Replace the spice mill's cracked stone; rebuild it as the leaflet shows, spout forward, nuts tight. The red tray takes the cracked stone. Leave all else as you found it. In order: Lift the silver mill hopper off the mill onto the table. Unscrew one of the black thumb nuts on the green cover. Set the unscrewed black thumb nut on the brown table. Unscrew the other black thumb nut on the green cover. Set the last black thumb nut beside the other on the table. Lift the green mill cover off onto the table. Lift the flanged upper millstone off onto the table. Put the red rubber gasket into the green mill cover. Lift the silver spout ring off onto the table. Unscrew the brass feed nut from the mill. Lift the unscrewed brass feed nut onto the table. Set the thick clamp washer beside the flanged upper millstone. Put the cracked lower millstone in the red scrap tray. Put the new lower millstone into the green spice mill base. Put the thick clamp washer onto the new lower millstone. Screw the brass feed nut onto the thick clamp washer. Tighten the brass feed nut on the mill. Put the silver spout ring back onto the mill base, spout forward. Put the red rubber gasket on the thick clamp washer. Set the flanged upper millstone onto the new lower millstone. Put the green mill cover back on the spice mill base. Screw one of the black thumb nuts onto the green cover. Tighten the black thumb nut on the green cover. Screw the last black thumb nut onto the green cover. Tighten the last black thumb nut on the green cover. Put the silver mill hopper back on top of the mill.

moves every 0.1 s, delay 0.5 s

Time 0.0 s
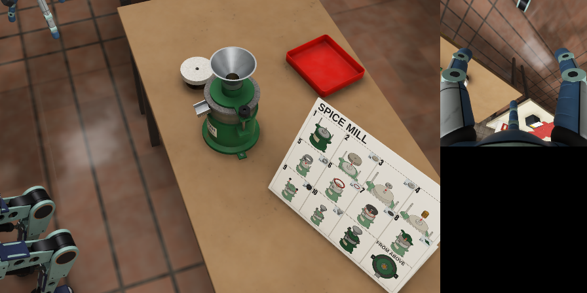C555 R381746528500600500447500585142t500418647i571541647m429541647e333677456

hold
R500498500
R500492500e499493500
R500485500e499484500
R500480500e498479500
R500476500e499479500
R500474500e499480500
R501477500e499481500
R501481500e500481501
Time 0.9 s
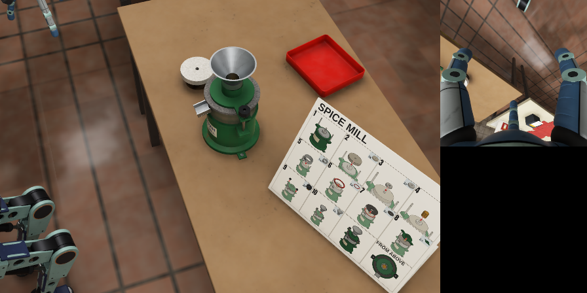C555 R380743528500600500447500585142t500418647i571541647m429541647e333676456

R500480500e500480500
R500479500e499480500
R500479500e500480500
R500481500e500479500
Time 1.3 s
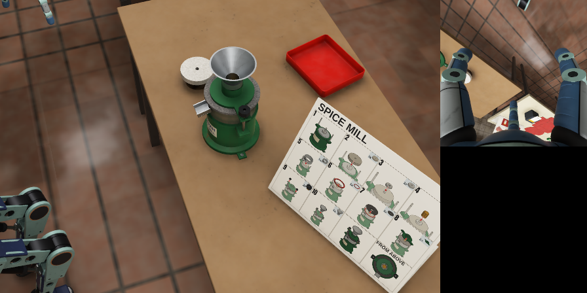C555 R380733528500600500447500585142t500418647i571541647m429541647e332666456

R500480500e500478500
R500481501e500477500
R500488500e500478501
Re500487500
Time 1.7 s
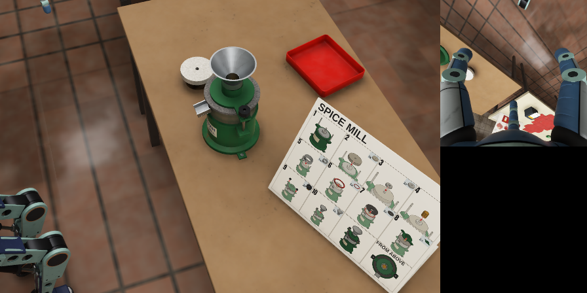C555 R381723528500600500447500585142t500418647i571541647m429541647e332658456

hold
hold
hold
hold
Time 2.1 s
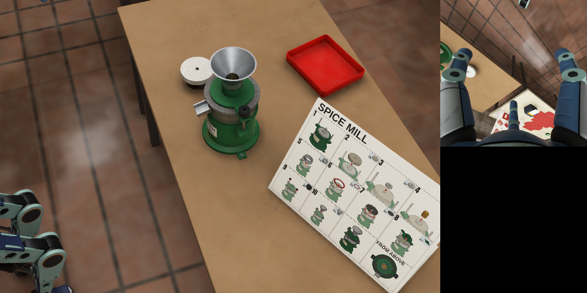C555 R380715528500600500447500585142t500418647i571541647m429541647e332648457

R500502492500503500500
R499505482500506500500
R497507469500510500500
R497510460500514500500
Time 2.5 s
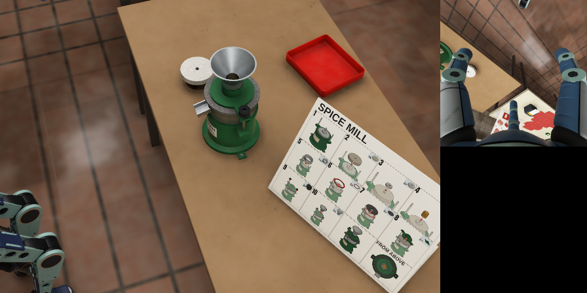C555 R380715528500600500447500585142t500418647i571541647m429541647e332645457

R497511456500516500500
R497512454499516500500
R496512454499516500500
R496512455499516500500
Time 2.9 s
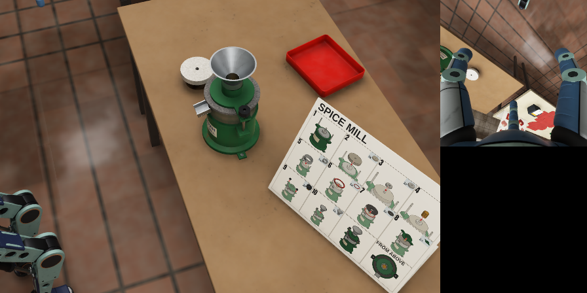C555 R380717523500600500453500588142t500418647i571541647m429541647e330644454

R497510459499514500500
R498508465499512500500
R499506476499508500500
R499504485499505500500
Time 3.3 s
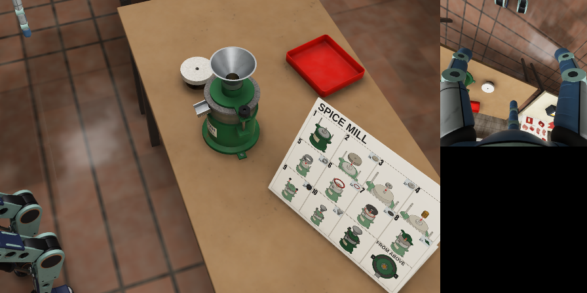C555 R378722503500600500475500597142t500418647i571541647m429541647e320643443

R500502493
R500500498500501500500
R500500500
hold
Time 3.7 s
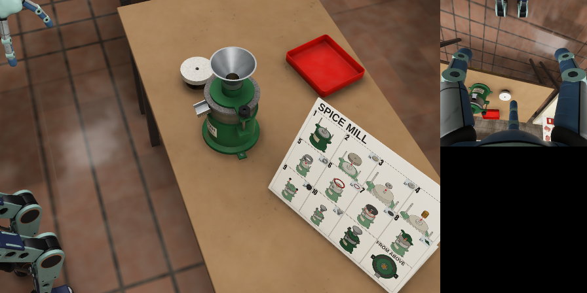C555 R377726486500600501495499600142t500418647i571541647m429541647e308644438

hold
B504499499
B512496496
B521492493
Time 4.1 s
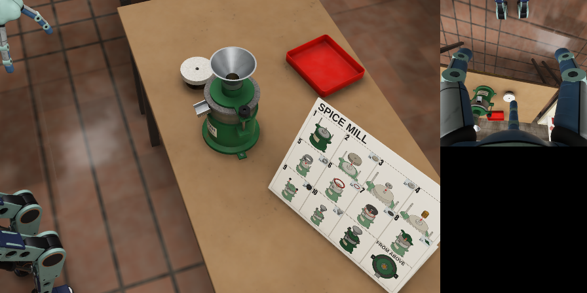C555 R377727484500600500498499600142t500418647i571541647m429541647e306645438

B530489491
B537487488
B544485486
B549483484
B554480483
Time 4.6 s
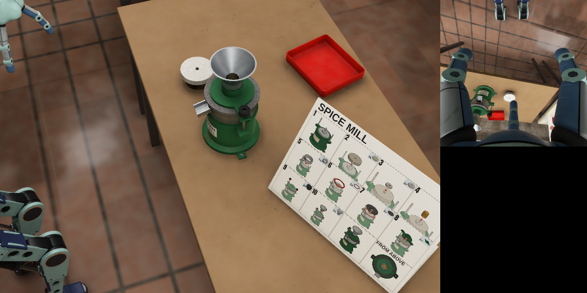C555 R378727484500600500499500600142t500418647i571541647m429541647e308645439

B558479481
B562478480
B564477479
B565476479
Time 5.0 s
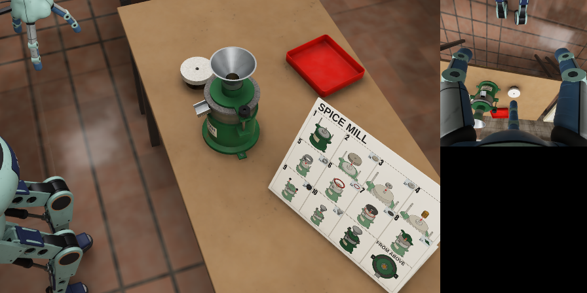C555 R396727485500600500502500600142t500418647i571541647m429541647e324645443

B563477480
B563477480
B559478481
B556480482
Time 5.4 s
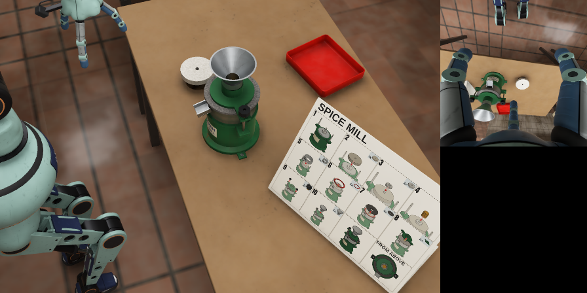C555 R424727487500600500508500600142t500418647i571541647m429541647e349645448

B551482483
B546484485
B540486487
B532488489
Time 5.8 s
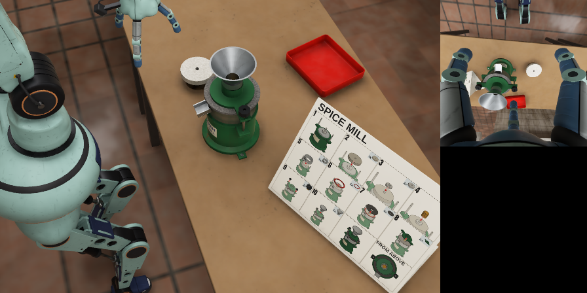C555 R457727486500600500514500599142t500418647i571541647m429541647e379644453

B525491492
B516495495
B507498498
hold
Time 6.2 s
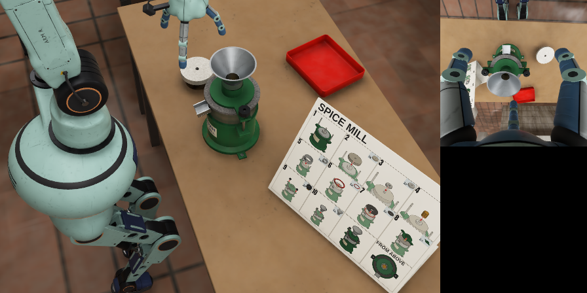C555 R482727485500600500520500598142t500418647i571541647m429541647e403644455

hold
hold
hold
hold
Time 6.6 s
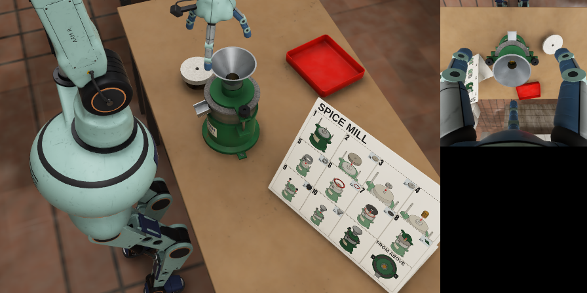C555 R495727483499600500522500598142t500418647i571541647m429541647e415644456

hold
R508506502
R518513504
R523522505500499500500
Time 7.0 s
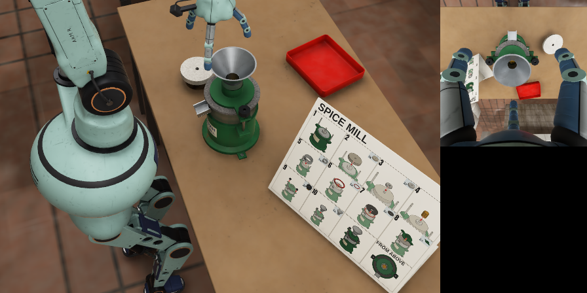C555 R495727483500600500522500598142t500418647i571541647m429541647e415645456

R523530504
R516534503
R509535502
R503533501
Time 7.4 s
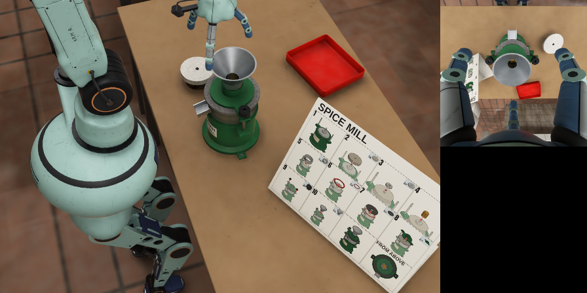C555 R496728484500600500522500598142t500418647i571541647m429541647e417644456

R500529500
R500522500
R500517500
R500509500
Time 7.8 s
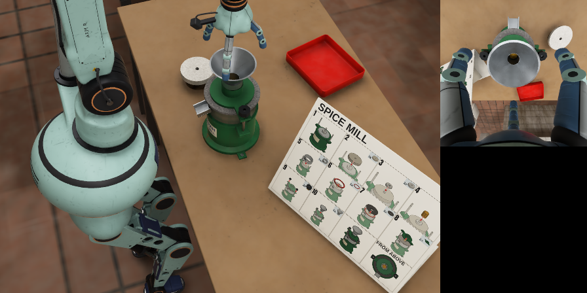C555 R506740485499600500521500598142t500418647i571541647m429541647e430643461

R499503500
hold
hold
Rt500505500i495497500m505497500
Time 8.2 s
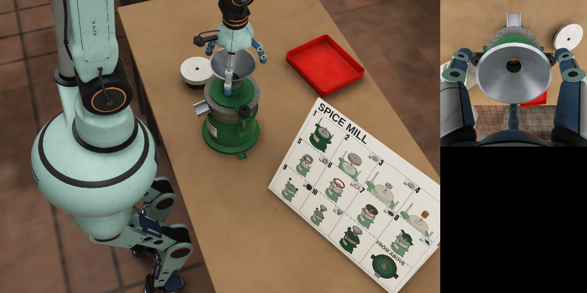C555 R507753485499600500521500598142t500418647i571541647m429541647e437644463

Rt500512500i490494500m510494500
Rt500511500i490494500m510494500
Rt500509499i491495499m509495499
Rt500506500i491495500m509495500
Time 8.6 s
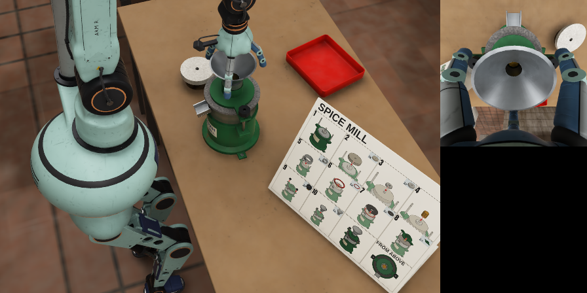C555 R506755485500600500521500598142t500418647i571541647m429541647e438644464

Rt500505500i490495500m510495500
Rt500506500i490494500m510494500
Rt500507500i501500500m510494500
Rt500502500i499500500m500499500
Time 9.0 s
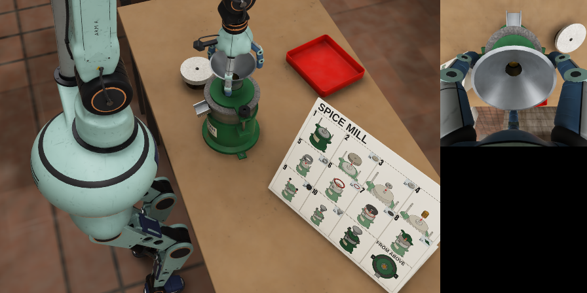C555 R506755486500600500521500598124t500430647i560535647m440535647e438644464

Rt500501501i492495500m505497500
Rt500506501i482489499m512493500
Rt500512501i480488499m517490499
Rt500513501i484490500
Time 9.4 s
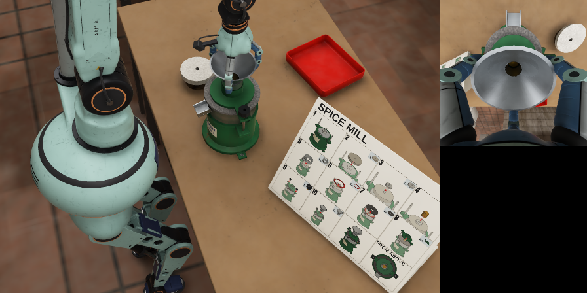C555 R506755486500600500521500598103t500437647i551529647m450529647e438644464

Ri486491500
Rt500511501
Ri486490500m513492500
hold
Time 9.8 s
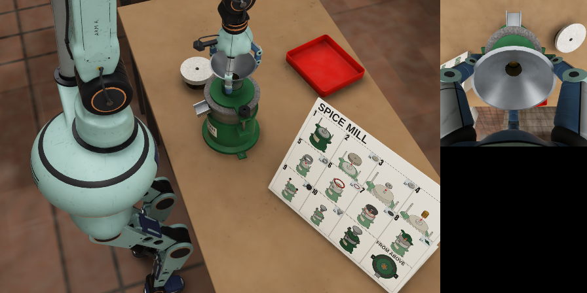C555 R506755486500600501521500598100t500436647i548528646m452527646e438644464

R500498499
R500490499
R500481499
R500476495i487489500
R500476487
R499481471
R498490457
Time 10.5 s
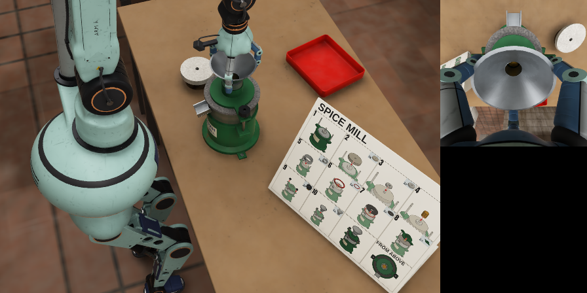C555 R506755485500600500521500598098t500437647i547528646m454526646e438644464

R499498450
R499504448
R499509448i487489500m512491500
R498514449
